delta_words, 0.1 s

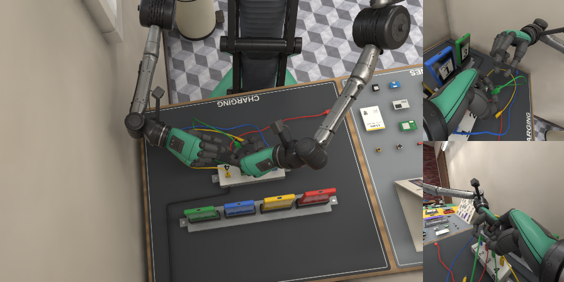R -58 844 306, 79 61 13, 50 -49 -71, 13, tips 15 28 124, 16 67 125, 6 44 75, -10 40 66, -21 39 59. L -15 890 319, -40 62 67, 75 -19 63, 2, tips 19 -34 106, 18 -58 108, 6 -45 64, -10 -43 57, -21 -42 51. Base. Camera 1021, -9 93 35, 100 10 0

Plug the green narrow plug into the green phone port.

R right 12 down 11 away 6 tipnear 1 cw 1 tipright 3 close 1t500499500i500500500m500500500r500500500l500500500 L right 0 close 1t500496499i501504498m500500500r500499499l500500500
